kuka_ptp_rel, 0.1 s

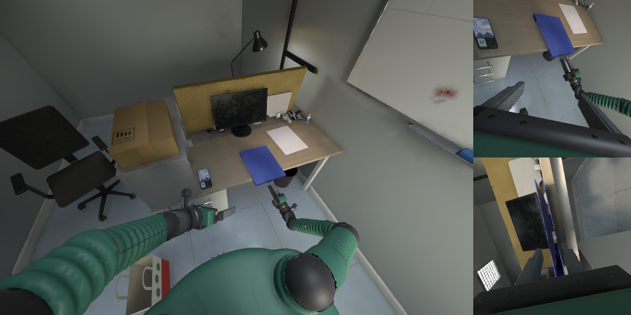R joints 83 115 32 79 90 61 74, 522 -419 765, 100 0 0, 0 0 -100, 39. L joints -20 6 1 146 102 29 76, 366 -53 1051, 29 -61 -73, -58 -72 38, 110. Torso joints 696. Base. Head -20 50. Camera 104 -29 1679, 60 -22 -77, -34 -94 0

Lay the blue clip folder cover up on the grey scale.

R: PTP_REL {A1 -0.06, A2 0.10, A3 -0.04, A4 -0.25, A5 -0.07, A6 0.06, A7 0.16}
